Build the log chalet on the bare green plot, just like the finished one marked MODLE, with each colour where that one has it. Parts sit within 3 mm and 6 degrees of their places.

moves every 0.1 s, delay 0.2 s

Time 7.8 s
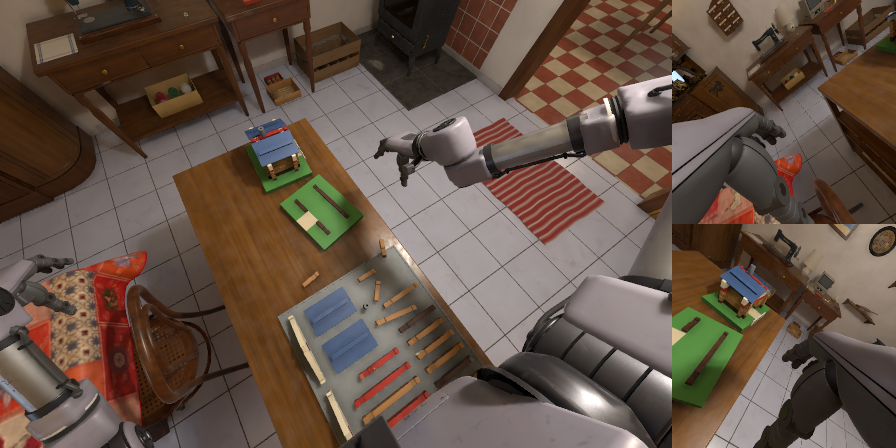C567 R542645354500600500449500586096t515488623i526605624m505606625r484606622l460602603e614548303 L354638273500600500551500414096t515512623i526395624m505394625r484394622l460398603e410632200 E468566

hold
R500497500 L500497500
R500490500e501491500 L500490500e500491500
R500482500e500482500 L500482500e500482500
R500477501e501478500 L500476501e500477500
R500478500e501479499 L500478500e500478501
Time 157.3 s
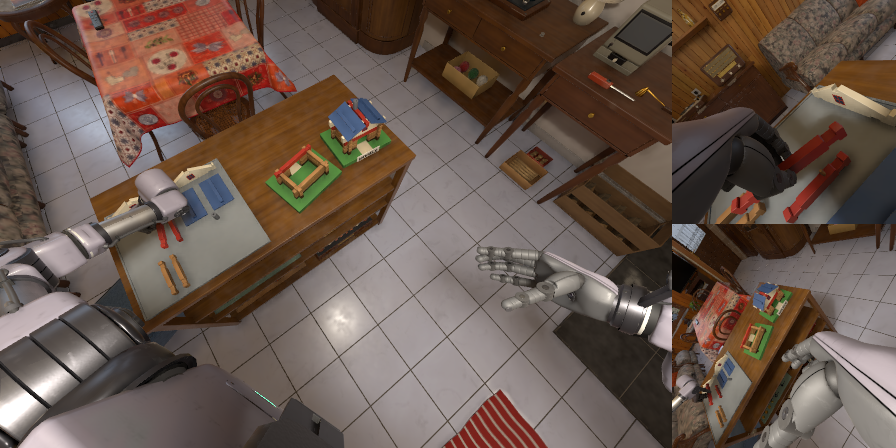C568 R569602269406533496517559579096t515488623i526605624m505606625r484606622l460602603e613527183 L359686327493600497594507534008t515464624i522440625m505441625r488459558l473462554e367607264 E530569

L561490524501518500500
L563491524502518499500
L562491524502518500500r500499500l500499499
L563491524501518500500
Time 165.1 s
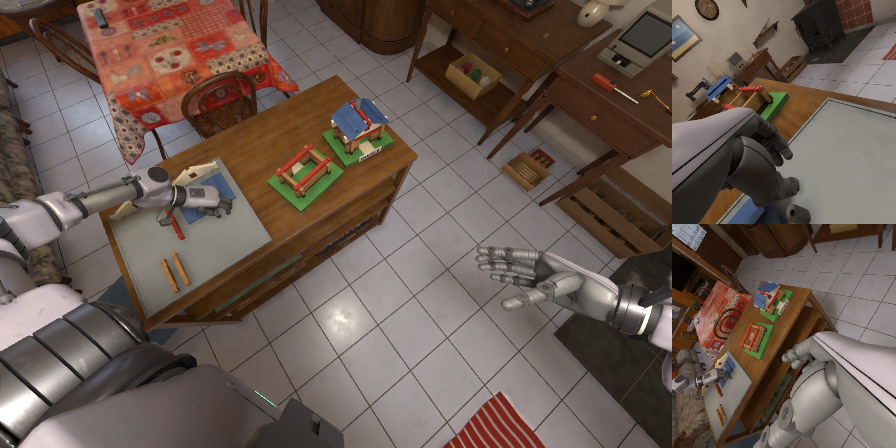C568 R569602269406533495517558579096t515488623i526605624m505606625r484606622l460602603e613527183 L400691335507600503406507468023t515472625i522434625m505434626r489460566l473462559e363588274 E530569

B481484561
B481484561
B483485555
B486488544
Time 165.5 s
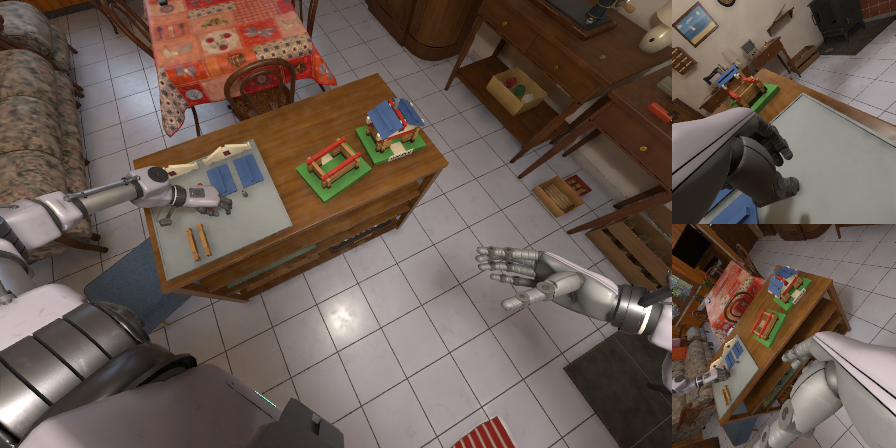C569 R565602267406533492514559580096t515488623i526605624m505606625r484606622l460602603e611527184 L394691329507600503407507465023t515472625i522434625m505434626r489460566l473462559e358588266 E530569

B491493528
B497498511
hold
hold
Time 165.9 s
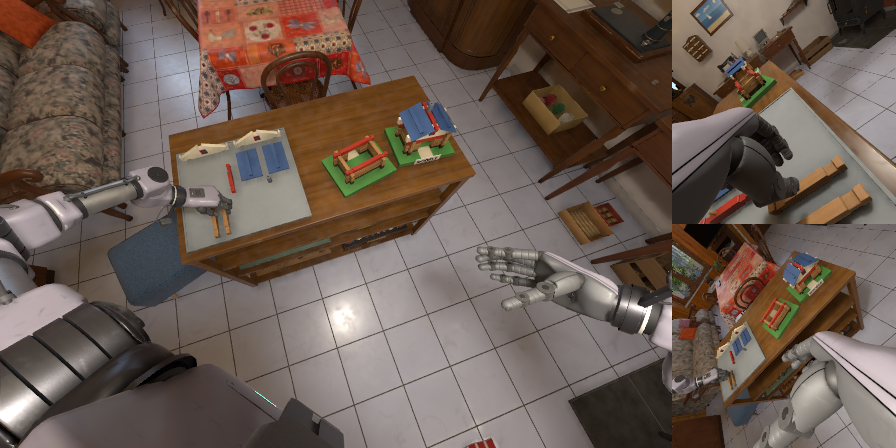C568 R563602264406533498519559579096t515488623i526605624m505606625r484606622l460602603e605527178 L397691337507600502405507471023t515472625i522434625m505434626r489460566l473462559e357588276 E530569

hold
hold
L499504499
L497510499
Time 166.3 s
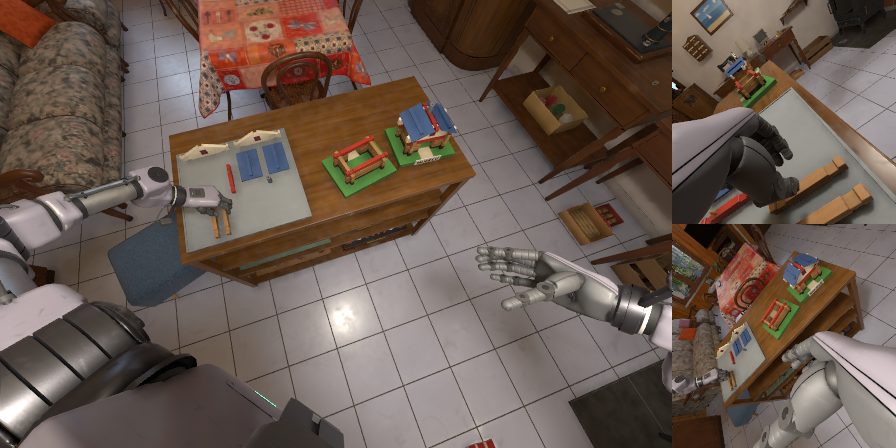C568 R564602264406533499520559579096t515488623i526605624m505606625r484606622l460602603e604527177 L398691337507600502404507472023t515472625i522434625m505434626r489460566l473462559e358588277 E530569

L497515498500499500500
L497518498
L498518499
L499517499
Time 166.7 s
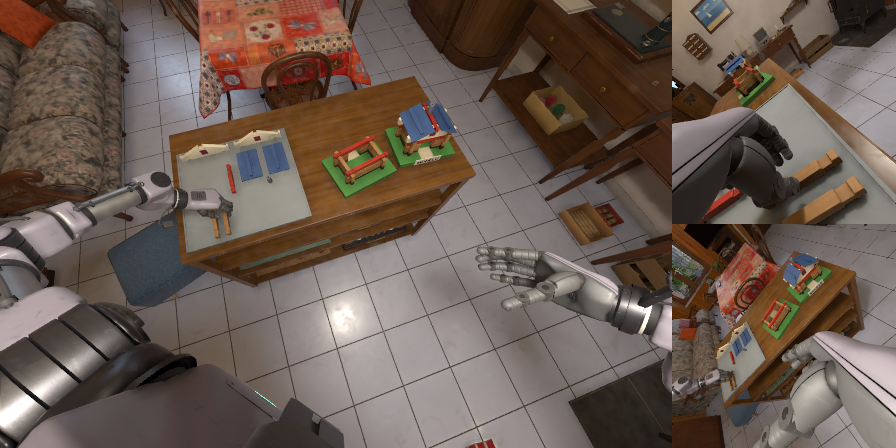C568 R564602264406533499520559579096t515488623i526605624m505606625r484606622l460602603e604527177 L397696337507600502405507471023t515472625i522434625m505434626r489460566l473462559e358594273 E530569

L500512499
L500507500t500497500i500502500m500502500
Lt500494500i500505500m500506500
L500501500
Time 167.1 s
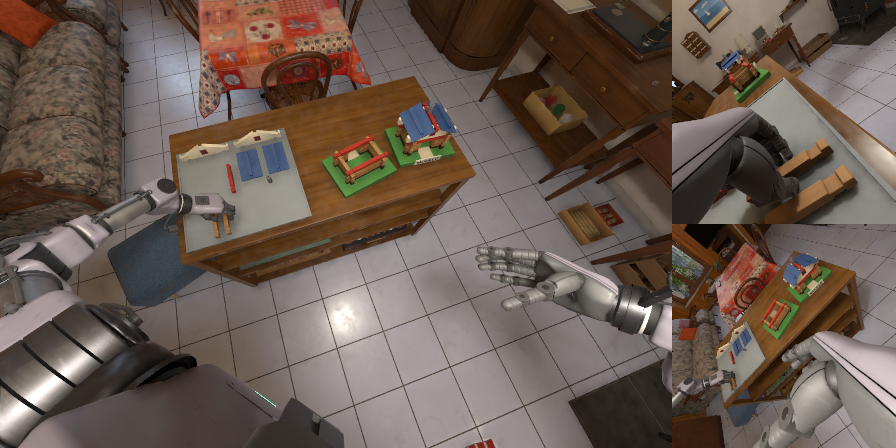C568 R564602264406533499520559579096t515488623i526605624m505606625r484606622l460602603e604527177 L396702336507600502405507471022t515472625i522435625m505434626r489460566l473462559e361604270 E530569

Lt500495500i500505500m500506500
Lt500495500i500505500m500506500
Lt500500499i499505500m500501500
Lt501489496i500504498m500505497
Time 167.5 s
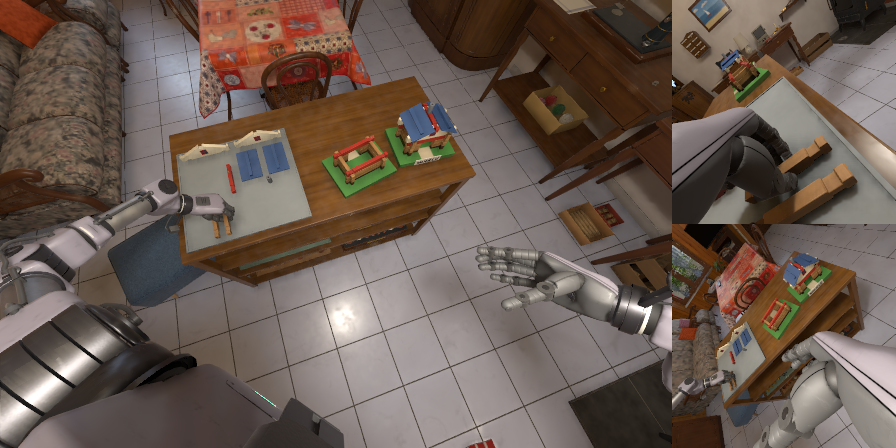C568 R564602264406533499520559579096t515488623i526605624m505606625r484606622l460602603e604527177 L396703336507600502405507471011t515467625i522440626m505441626r489460566l473462559e362605269 E530569

L499500500t503478491i499509496m500510494r500500497l500500498
L500498501t504469487i499512494m500513493
L504492502t504471488i499513495r500500497l500500497
L510487504r500500497
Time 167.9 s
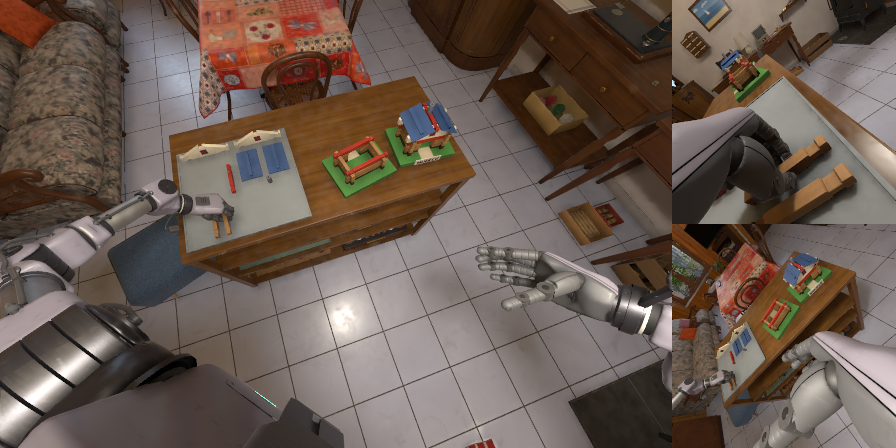C568 R564602264406533499520559579096t515488623i526605624m505606625r484606622l460602603e604527177 L396703336507600502405507471009t515465624i521441625m505442625r489459564l473462558e361605269 E530569

L524485511500499500500l500500498
L539485518t503473488r500500497l500500498
L551486521500498500500
L554487523500497500500r500499497l500499498
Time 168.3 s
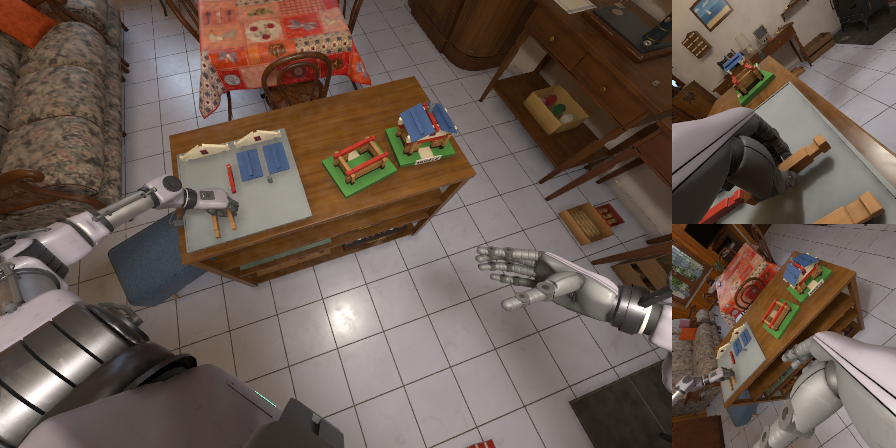C568 R563602264406533499520559579096t515488623i526605624m505606625r484606622l460602603e605527177 L404697340507600502405507470008t515464624i522441625m505442625r489459560l473462555e361602271 E530569

L555487524500497500500
L556487525501497500500
L556487525501496500500r500499499l500499498
L555487525501496500500
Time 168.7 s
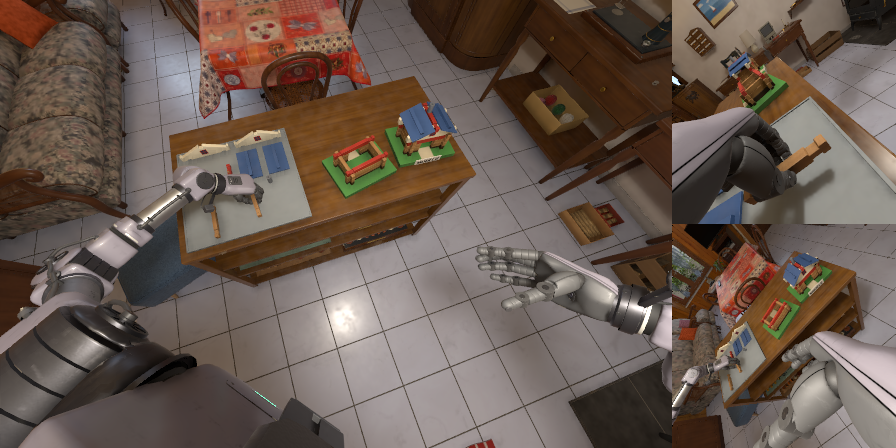C568 R563602264406533499520559579096t515488623i526605624m505606625r484606622l460602603e604527178 L428691350506600502406507466008t515464624i522441625m505442625r488459557l473462553e371618271 E530569

L555487525500497500500
L555487525500497500500
L556487525501497500500
L554487524501497500500
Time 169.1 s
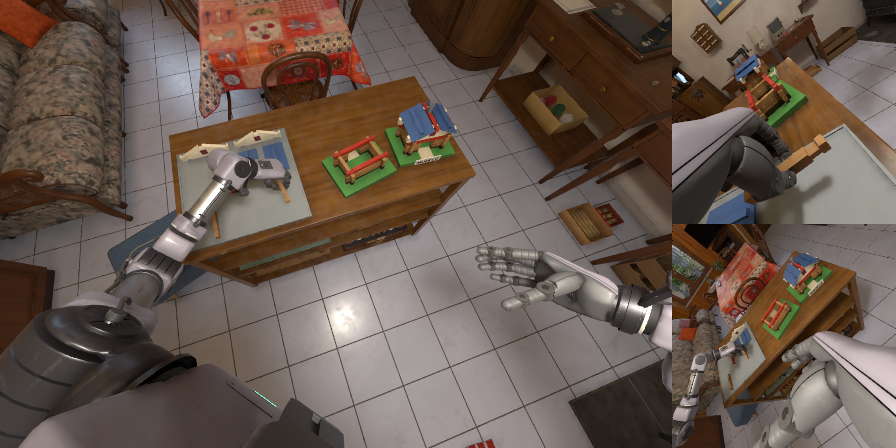C568 R563602264406533499520559579096t515488623i526605624m505606625r484606622l460602603e604527178 L453686360507600502408507461008t515464624i522441625m505441625r488458556l472461551e394634275 E530569

L556487524500497500500
L556487525500497501500
L556487525501496501500
L555488524501496500500
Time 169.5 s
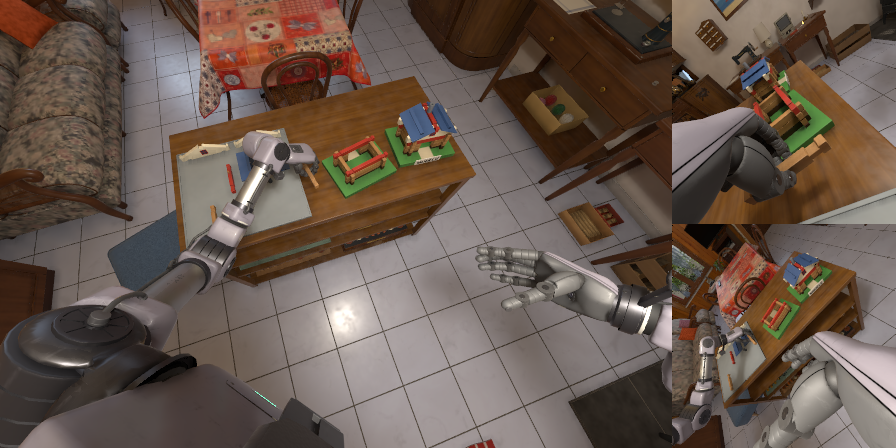C568 R563602264406533499520559579096t515488623i526605624m505606625r484606622l460602603e604527178 L477680370507600502410507457008t515464624i522441625m505441625r488458556l472461551e423639284 E530569

L549493522
L544497520
L529505513501499500500
L513511506
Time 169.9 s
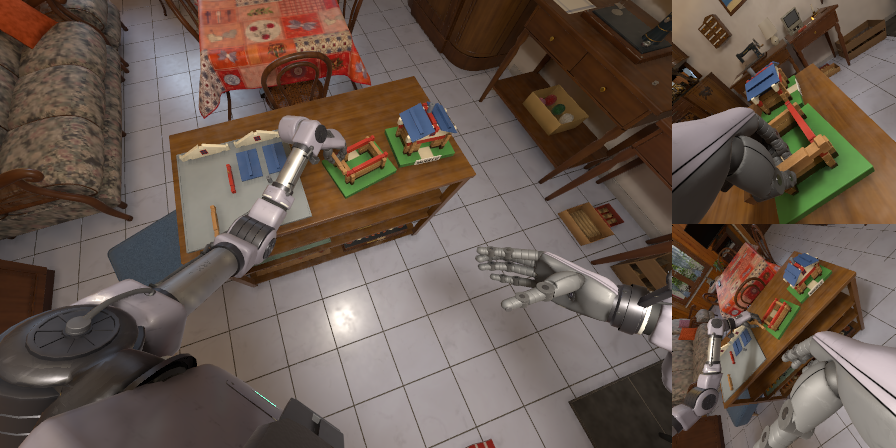C568 R563602264406533499520559579096t515488623i526605624m505606625r484606622l460602603e604527178 L501676380506600503412507454008t515464624i522441625m505441625r488458556l472461551e448632292 E530569

L503510501
hold
L499501500
hold
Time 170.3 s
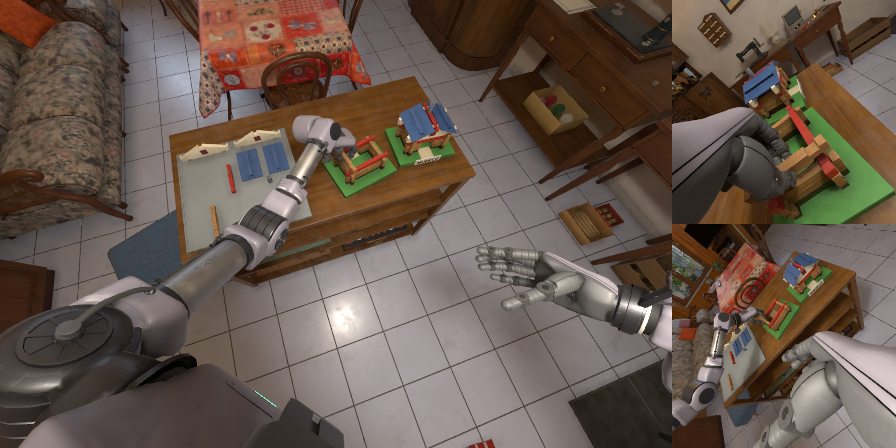C568 R564602264406533499520559579096t515488623i526605624m505606625r484606622l460602603e604527177 L507679383506600504412507453008t515464624i522441625m505441625r488458556l472461551e456626296 E530569

hold
Lt504474489i499515494r500499499l500499499
L500501499500501500500
L499503498499502500500
L499504499499502500500
L499503500
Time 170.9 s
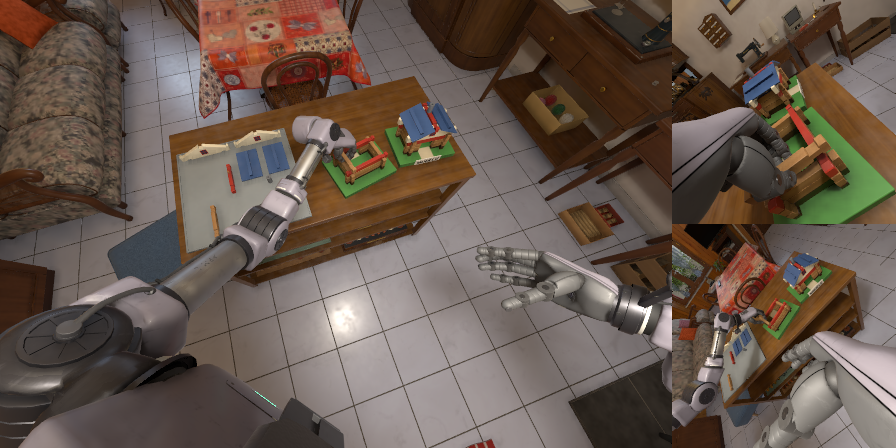C568 R564602264406533499520559579096t515488623i526605624m505606625r484606622l460602603e604527177 L507679383506600504412507454008t515464624i522441625m505442625r488457556l472460550e456626296 E530569

L500502500
L500504500
L500505500
L501506500
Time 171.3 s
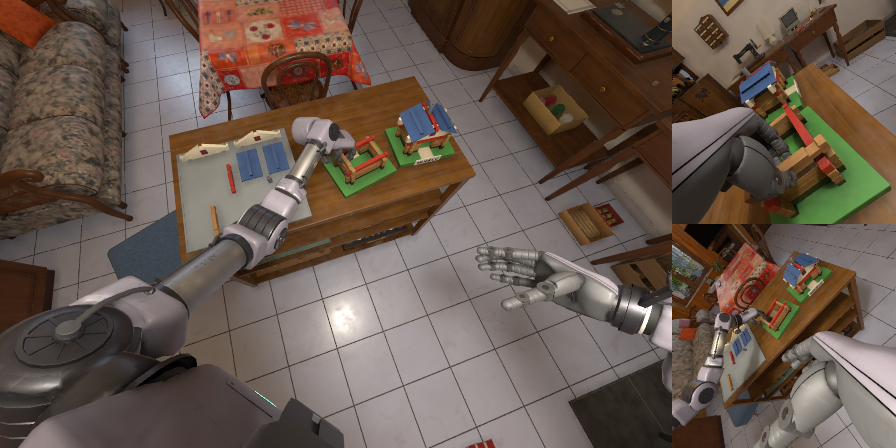C568 R564602264406533499520559579096t515488623i526605624m505606625r484606622l460602603e604527177 L507681382506600503411507455008t515464624i522441625m505442625r488457556l472460550e456626296 E530569

L501506500
L500504500
L499503500
hold
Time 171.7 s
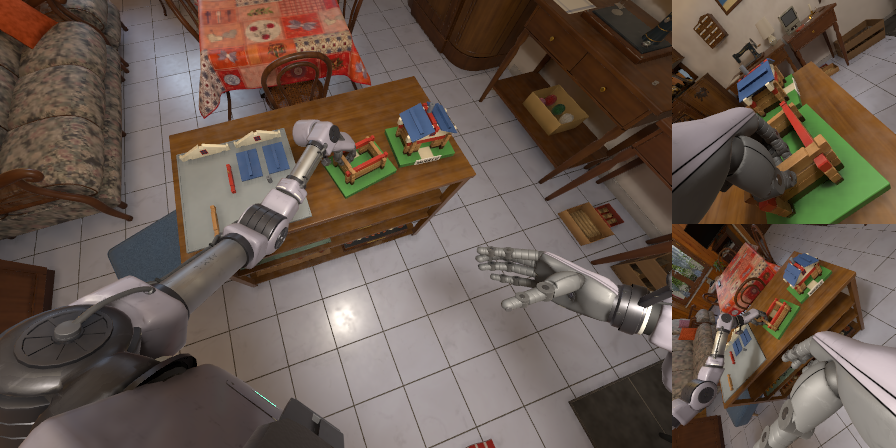C568 R564602264406533499520559579096t515488623i526605624m505606625r484606622l460602603e604527177 L507683382506600503411507455008t515464624i522441625m505442625r488457556l472460550e456625297 E530569

hold
Lt502480492i499511496m500510495
Lt501493498i500504499m500504499
Lt500501500i500499500m500499500
hold
Li500499500m500499500
L500501500t500501500i500499500m500499500
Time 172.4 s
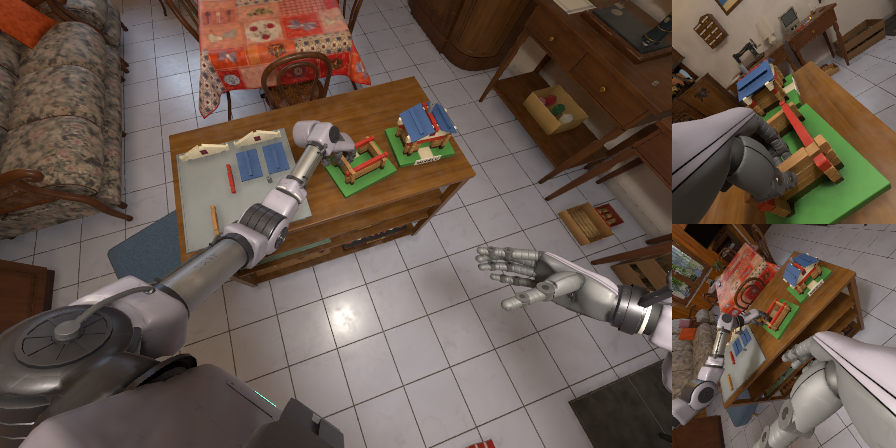C568 R564602264406533499520559579096t515488623i526605624m505606625r484606622l460602603e604527177 L507684382507600503411507455010t515466624i522440625m505441626r488457556l472460550e456625297 E530569

Lt500503500i500497500m500497500
L500499500t500506500i501495500m500494500r500501503l500501503
L500498500m500496500r500503506l501502505
L500496500t500501500i500499500m500499500r500503507l501503506
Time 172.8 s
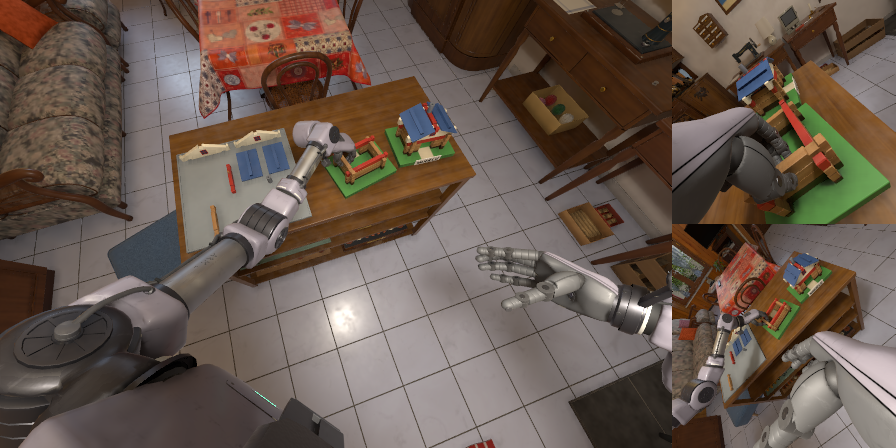C568 R564602264406533499520559579096t515488623i526605624m505606625r484606622l460602603e604527177 L507684382506600503411507455014t515468624i522438625m505439626r488457556l472460550e456625297 E530569

L499489500t500501500i500499500m500499500r500501506l500501505
L496481498i500500499r500500504l500500504
L483478493i500499500r500500503
L467481486500501500500i500500501
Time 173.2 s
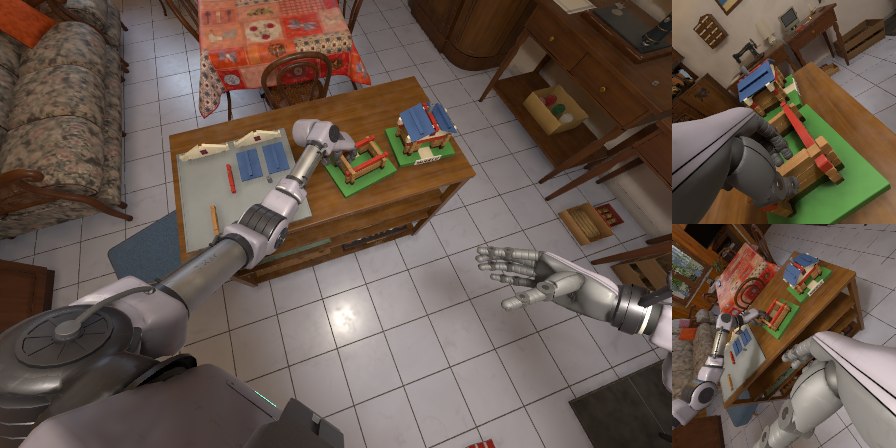C568 R564602264406533499520559579096t515488623i526605624m505606625r484606622l460602603e604527177 L506680382506600503411507455022t515472624i522434625m505434626r489460564l473462557e455627296 E530569

L453491479500502499500i500500501
L446501476500502499500i500501500
L441508474500503498500
L443510476501503498500
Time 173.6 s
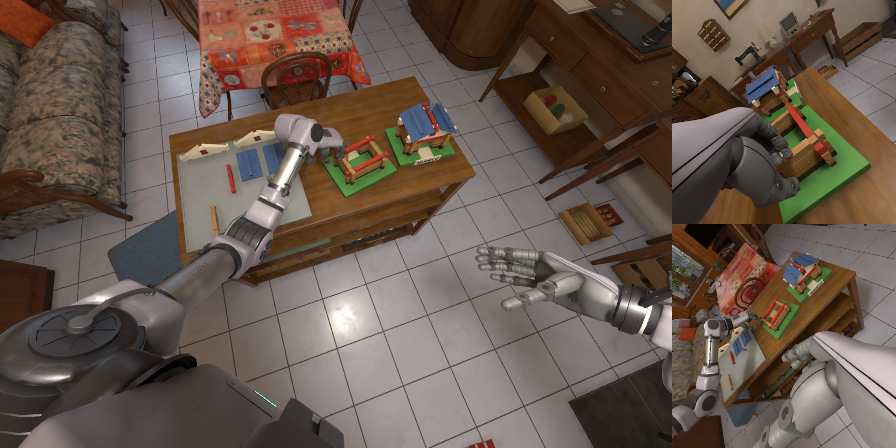C568 R564602264406533499520559579096t515488623i526605624m505606625r484606622l460602603e604527177 L494674377507600504410508456023t515472624i522434626m505434626r489460566l473462559e443634291 E530569

L443511476500503498500
L444511476500503498500
L442511476500502498500
L443511476500502498500
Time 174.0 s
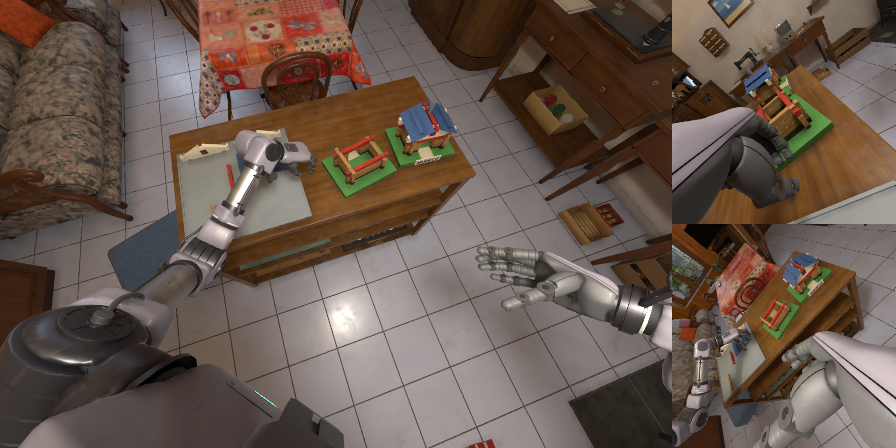C568 R564602264406533499520559579096t515488623i526605624m505606625r484606622l460602603e605527177 L465678365510599505409511461023t515472624i522434626m505434626r489460566l473462559e405637279 E530569

L442511476500503498500
L443510476500503498500
L443511476501503498500
L445510476501503497500
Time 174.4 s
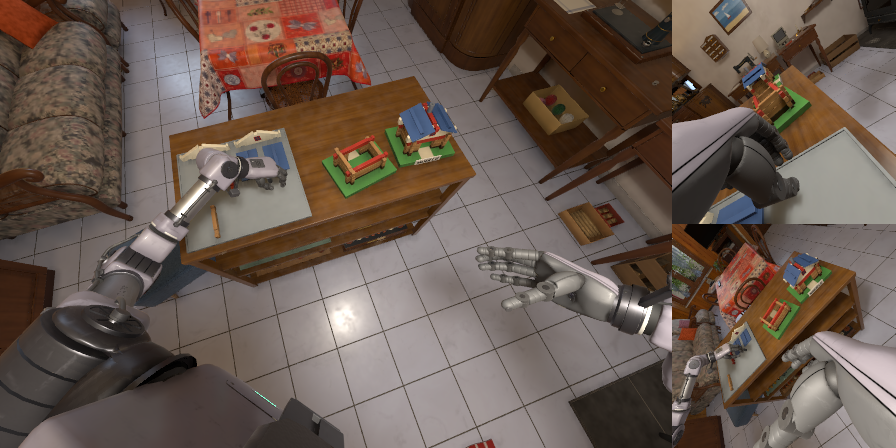C568 R564602264406533499520559579096t515488623i526605624m505606625r484606622l460602603e605527177 L443682356512599505408513464023t515472624i522434626m505434626r489460566l473462559e382627274 E530569

L447510477
L449509479499502498500
L449510478499503498500
L449509478500502498500
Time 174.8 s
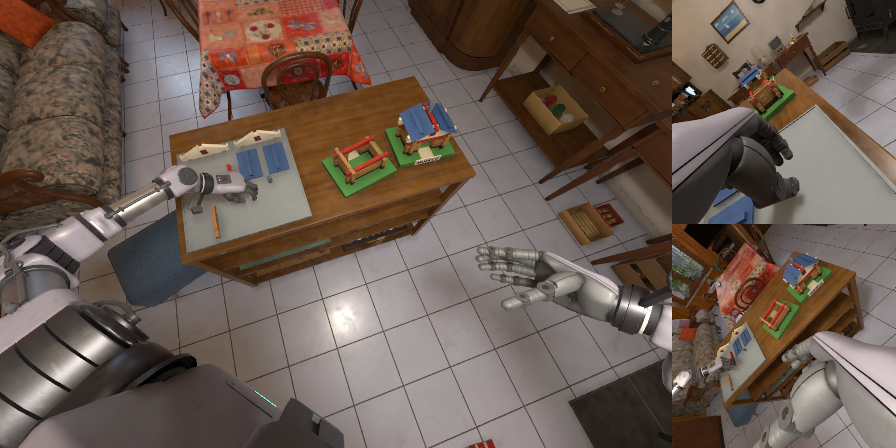C568 R563602264406533499520559579096t515488623i526605624m505606625r484606622l460602603e605527177 L418687346515599506407516467023t515472624i522434626m505434626r489460566l473462559e362602273 E530569

L451509478500502498500
L457509481
L470509486
L484509492
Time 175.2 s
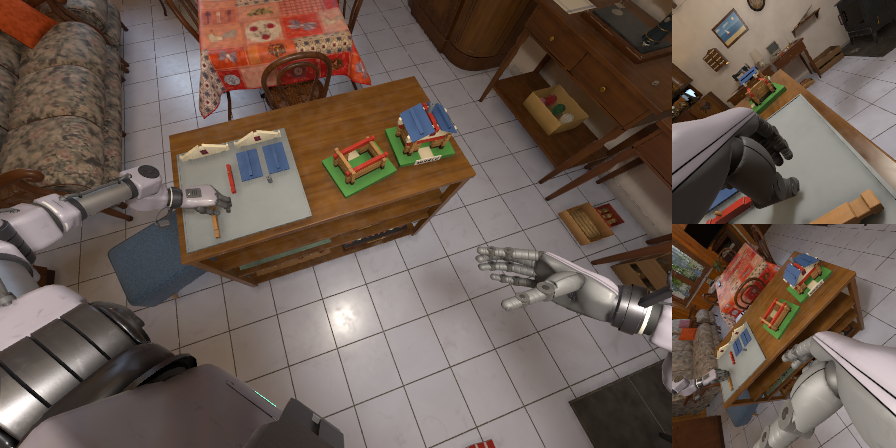C568 R564602264406533499520559579096t515488623i526605624m505606625r484606622l460602603e604527177 L393691337518598506406519471023t515472624i522434626m505434626r489460566l473462559e357590275 E530569

L493506496
L498502499
hold
hold
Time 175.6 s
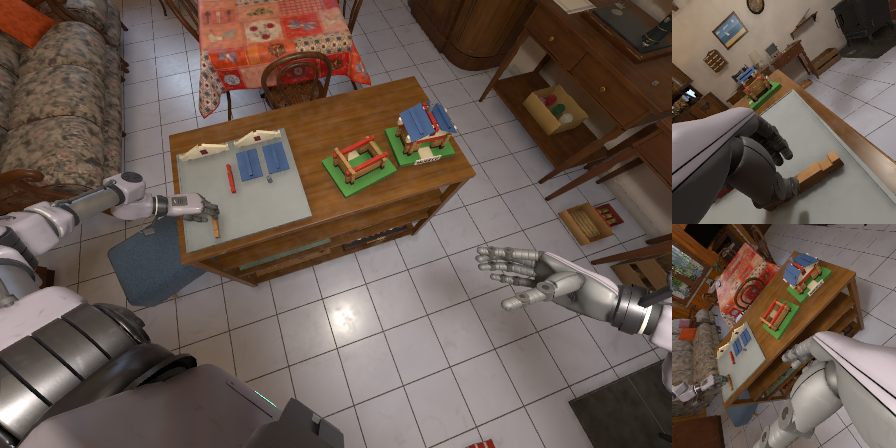C568 R564602264406533499520559579096t515488623i526605624m505606625r484606622l460602603e604527177 L386694333518598506406519471023t515472624i522434626m505434626r489460566l473462559e358592273 E530569

hold
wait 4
L500505501
L500510501
L501514500
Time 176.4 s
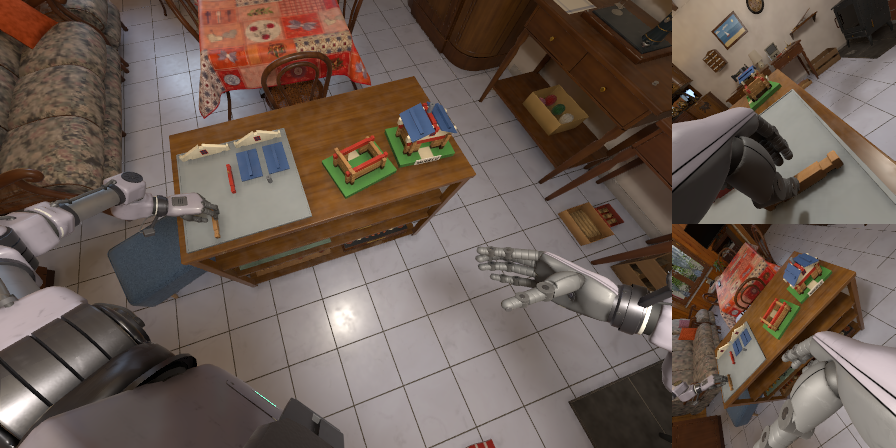C568 R564602264406533499520559579096t515488623i526605624m505606625r484606622l460602603e604527177 L386694334518598505406519471023t515472624i522434626m505434626r489460566l473462559e358592273 E530569

L500516500
L501513499
L500508500501501500500t500499500i500503500m500503500
Lt500495500i499506500m500506500
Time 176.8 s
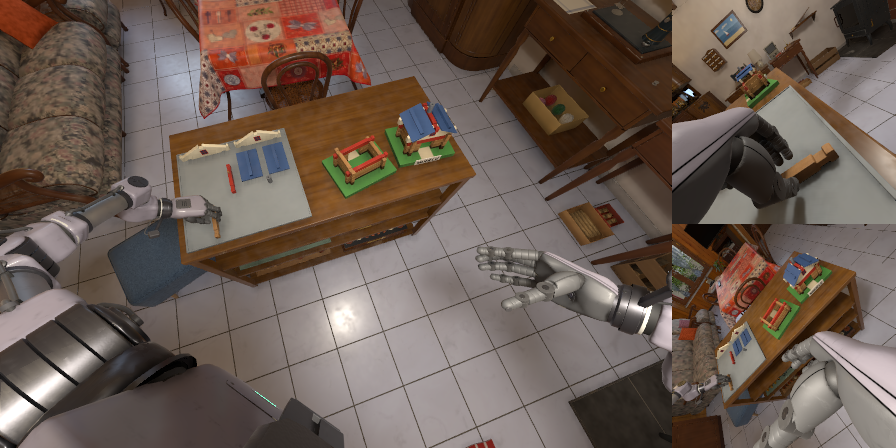C568 R564602264406533499520559579096t515488623i526605624m505606625r484606622l460602603e604527177 L387701334518598505406519471023t515472624i522434626m505434626r489460566l473462559e360602270 E530569

L500501500
Lt500496500i499506499m500506499
Lt500496500i499506499m500506499
Lt500501500i500501500m500505500
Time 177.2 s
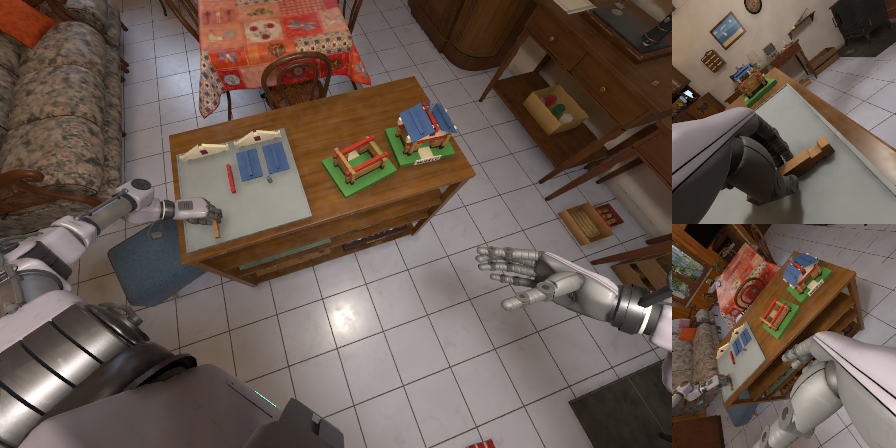C568 R563602264406533499520559579096t515488623i526605624m505606625r484606622l460602603e604527177 L387702334518598506406519472015t515469624i522439626m505439626r489460566l473462559e361604270 E530569

Lt501494498i500502499m500502499
Lt502482494i499507497m500506496r500500497l500500498
L500498500t503473489i499512495m500510494
L503492502t503473489i499513495m500511494r500500497l500500497
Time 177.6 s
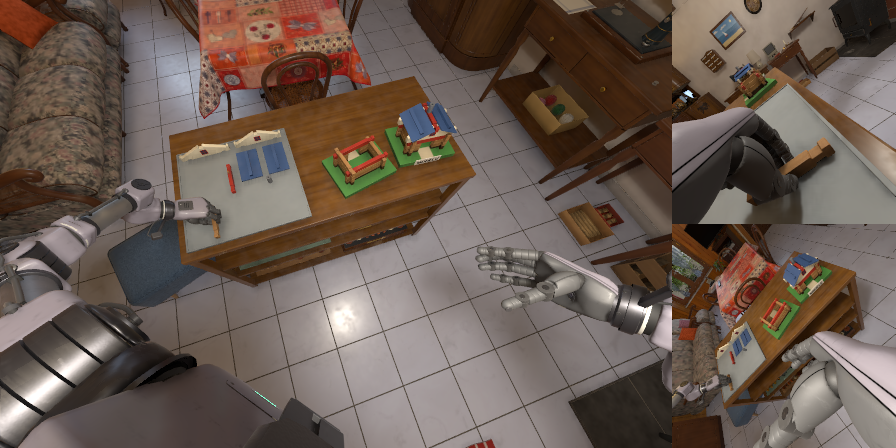C568 R564602264406533499520559579096t515488623i526605624m505606625r484606622l460602603e604527177 L387702334518598506406519472012t515469624i521442625m505442626r489460566l473462559e361604270 E530569

L509486505500499500500i499514495m500512494r500500497
L522483512l500500498
L536482519499498501500r500500497l500500498
L545482524499495501500r500499497l500500498
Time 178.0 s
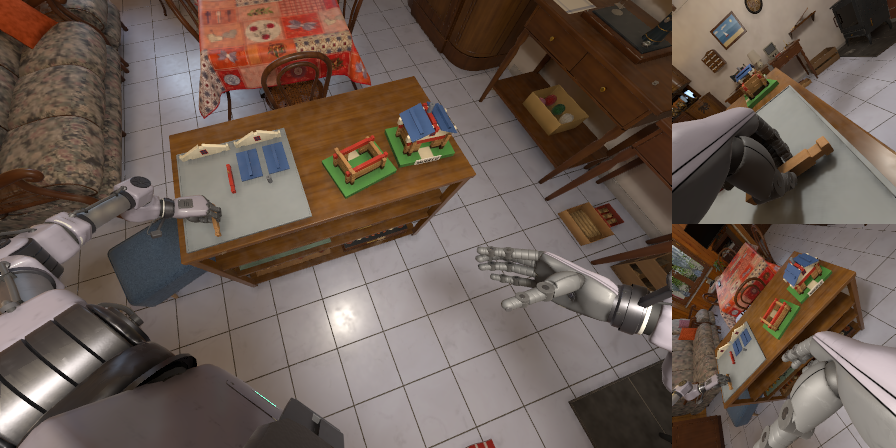C568 R563602264406533499520559579096t515488623i526605624m505606625r484606622l460602603e604527177 L390698335518598506406519471008t515466624i521442625m505443625r489460561l473462556e359598272 E530569

L549482526499494501500
L550483526500494502500r500499498l500499498
L550483527500494502500
L549482527500493501500i499514494r500499498l500499498
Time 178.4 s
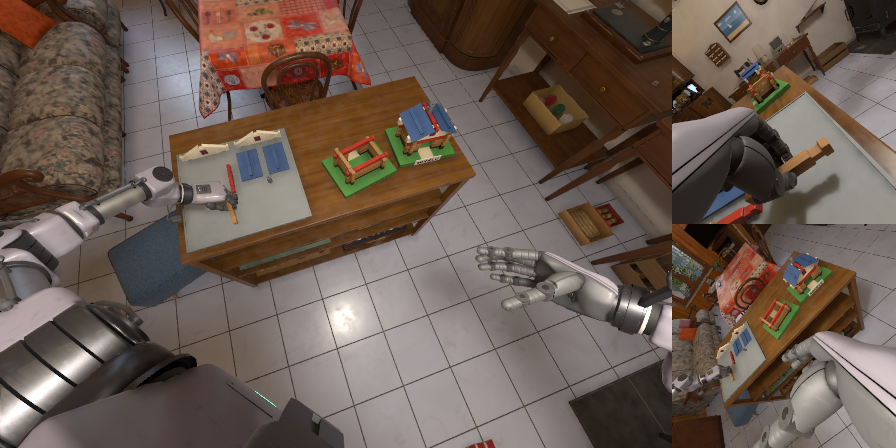C568 R563602264406533499520559579096t515488623i526605624m505606625r484606622l460602603e604527177 L407691344516599505408517466008t515466624i521442625m505443625r488459558l473462554e360599273 E530569

L550482528500493501500
L546484525500494501500
L541486522500496501500r500499499l500499499
L530490517500498501500
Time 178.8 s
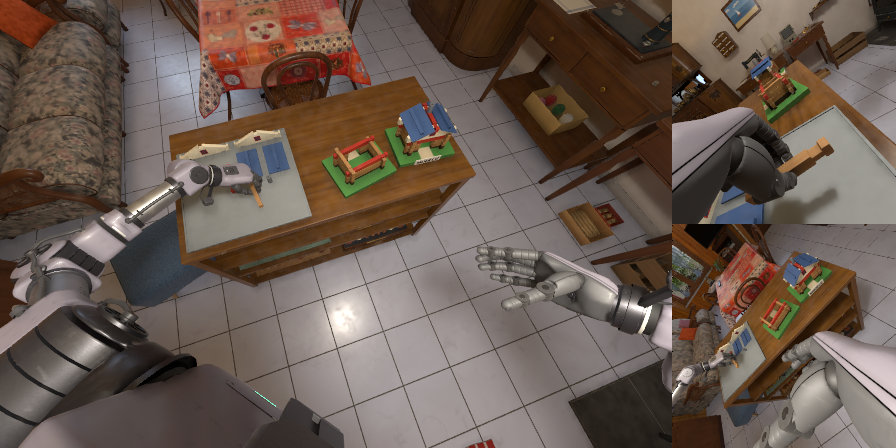C568 R563602264406533499520559579096t515488623i526605624m505606625r484606622l460602603e604527178 L432682357513599506411514456008t514466624i521443625m505443625r488458556l472461551e374620274 E530569

L518494511
L509497505
L503499501501499500500
hold
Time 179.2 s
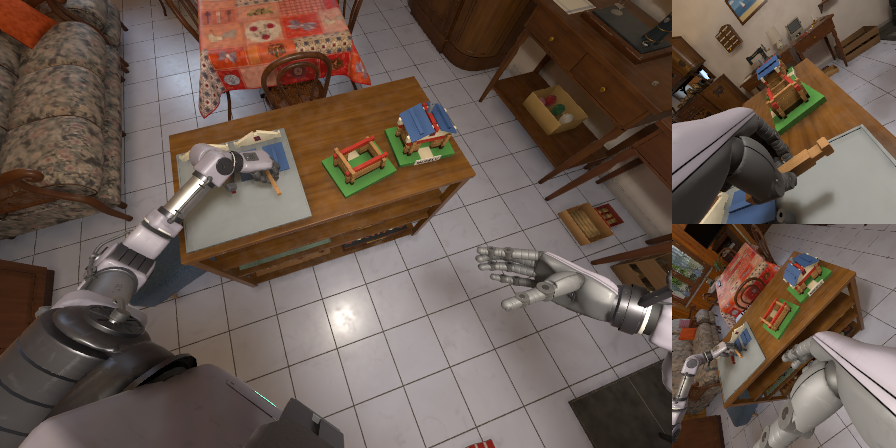C568 R563602264406533499520559579096t515488623i526605624m505606625r484606622l460602603e604527177 L444678363512599506413513453008t514466624i521443625m505443625r488457555l472460551e385628276 E530569

L499501499500500500500
L500500500 B501501499
B505504489
B512511472
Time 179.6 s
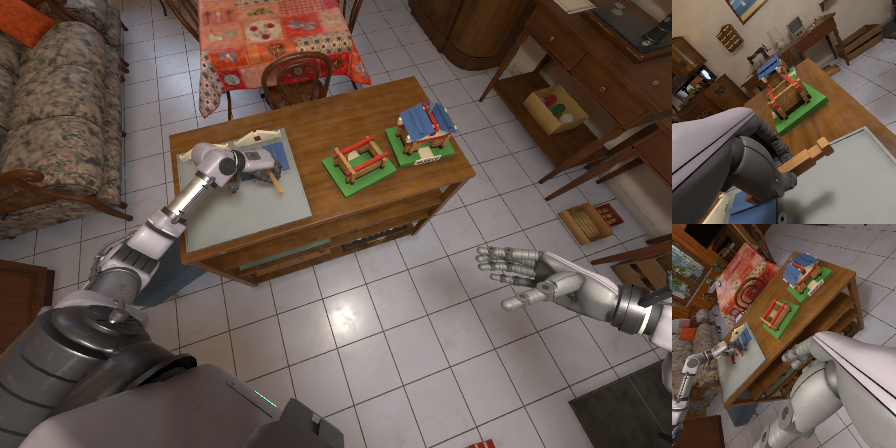C568 R564602264406533499520559579096t515488623i526605624m505606625r484606622l460602603e604527177 L444678363512599507413514453008t514466624i521443625m505443625r488457555l472460551e385628276 E530569

B519517455
B524521446
B523520448
L500500500 B519517457
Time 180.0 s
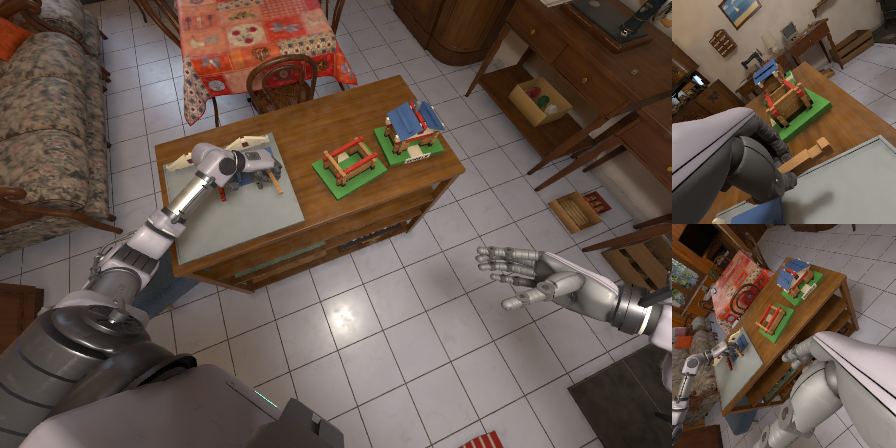C569 R571603268406533499520559579096t515488623i526605624m505606625r484606622l460602603e612528181 L452679367512599507413514453008t514466624i521443625m505443625r488457555l472460551e393629280 E530569

B511510474
hold
hold
hold
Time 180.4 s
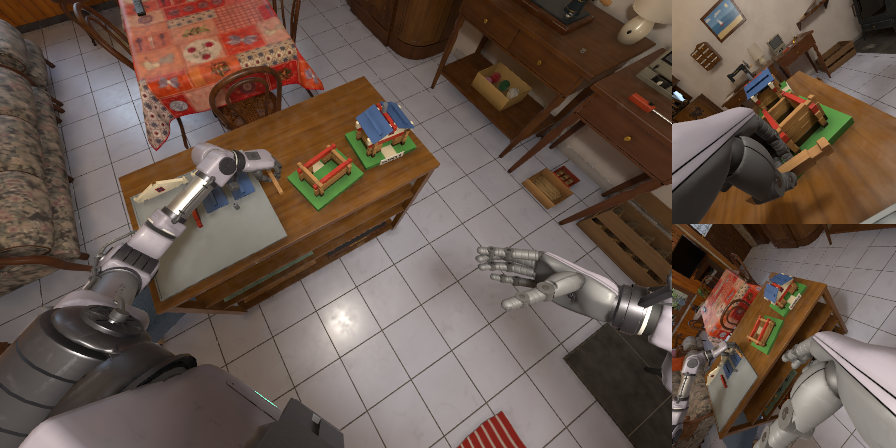C569 R572602266406533498519558579096t515488623i526605624m505606625r484606622l460602603e613527179 L451678363512599507413513452008t514466624i521443625m505443625r488457555l472460551e393628275 E530569

hold
hold
L504493502
L510486505
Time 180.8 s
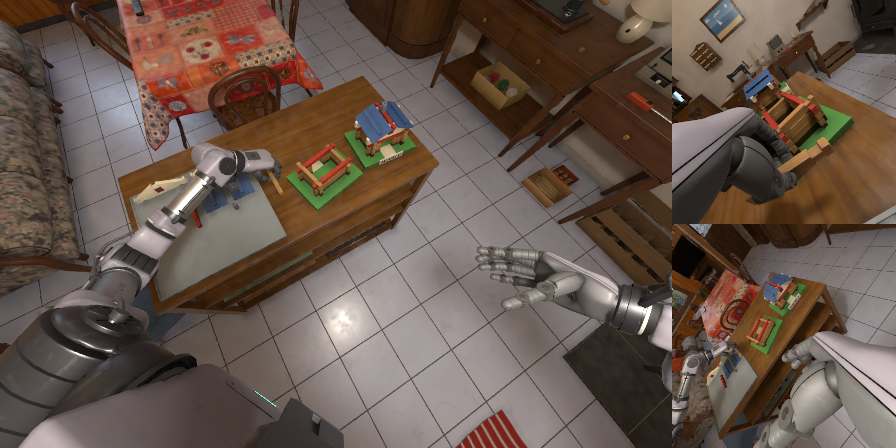C569 R568601268406533496517559579096t515488623i526605624m505606625r484606622l460602603e612526182 L445677362512599507415514450008t514466624i521443625m505443625r488457555l472460551e389627273 E530569

L523486513500499500500
L536490519500497500500
L546495524500495500500
L550500527500494500500
